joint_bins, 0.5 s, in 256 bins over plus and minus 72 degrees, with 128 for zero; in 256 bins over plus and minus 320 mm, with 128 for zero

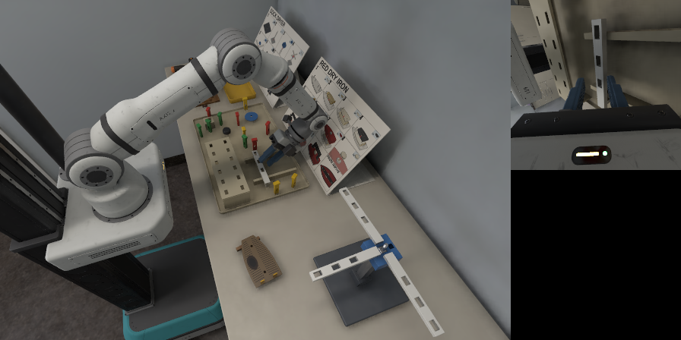R joints -7 63 81 5 84 -86, 512 79 64, -74 -1 -67, 67 1 -74, 34. Torso joints 569. Base. Camera 306 -519 811, 16 60 -78, 95 -31 -4

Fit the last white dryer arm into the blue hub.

127 101 169 125 69 131 80 128 128 128 128
